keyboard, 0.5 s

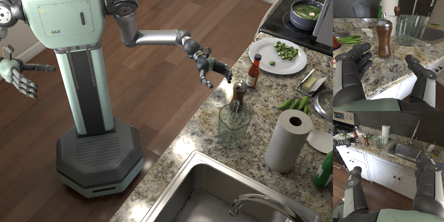R -427 864 925, 95 22 -21, -17 -21 -96, 126, tips 0 -75 145, 23 74 147, 0 74 147, -23 74 147. L 241 1083 1152, 49 11 -86, -87 5 -49, 80, tips 0 50 145, 23 -48 147, 0 -48 147, -23 -48 147. Camera 1154, 1 74 67, 100 -1 0

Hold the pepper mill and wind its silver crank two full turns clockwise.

L> d16 f2 s7 k3 q2
